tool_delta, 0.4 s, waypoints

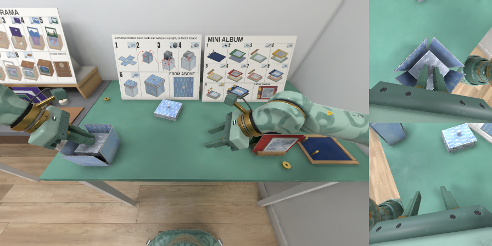R 88 345 237, -61 76 21, 33 0 95, 50. L -309 335 224, 40 90 18, 50 -5 -87, 15. Base. Head 0 49. Camera 1263, 0 75 66, 100 0 0

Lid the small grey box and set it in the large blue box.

R500500500 L498500505500500500485 B500500500 E499500
